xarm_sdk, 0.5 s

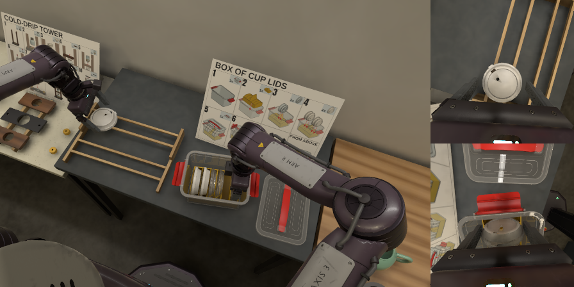R 494 -104 94, 0 1 -100, -97 -25 0, 90. L 550 421 71, 8 -31 -95, -97 -26 0, 105. Base. Camera 150 -119 944, 46 13 -88, 37 -93 6
right.set_servo_cartesian([494.4, -103.6, 93.9, 179.9, 0.8, -75.8])
right.set_gripper_position(695)
left.set_servo_cartesian([550.3, 421.3, 70.6, -180.0, -18.6, -74.9])
left.set_gripper_position(812)
base.move(0.0, 0.0, 0.0)

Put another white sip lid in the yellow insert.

right.set_servo_cartesian([495.1, -102.3, 66.1, 180.2, 0.5, -75.7])
right.set_gripper_position(680)
left.set_servo_cartesian([551.5, 418.0, 54.9, -179.9, -18.6, -75.0])
base.move(0.0, -0.1, 0.0)
